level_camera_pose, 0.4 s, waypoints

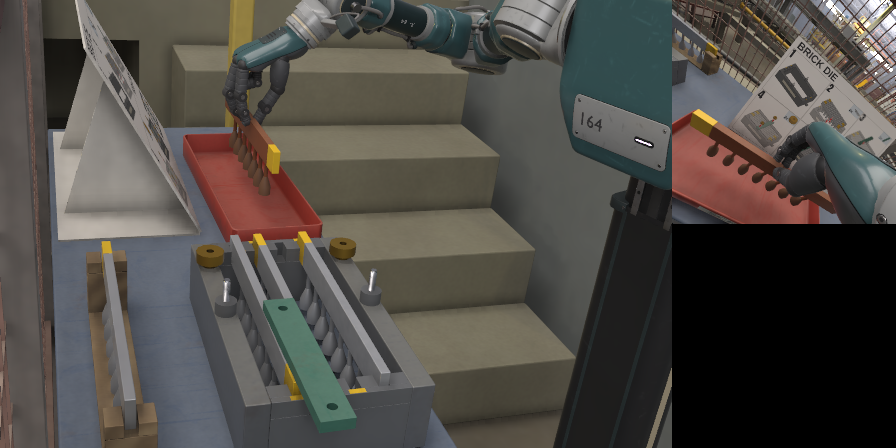R -87 415 1226, -12 99 -5, -94 -13 -32, 3, tips 16 37 124, 24 55 125, 7 56 125, -11 43 56, -22 42 51. Base. Camera 549, 4 43 90, 100 -10 0
R478604556488599495406487468003t500500500i500500500m500500500r500500500l500500500 B500500500

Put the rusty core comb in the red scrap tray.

R478604556489599496406488468000t507545471i493475487m497477485l501499501
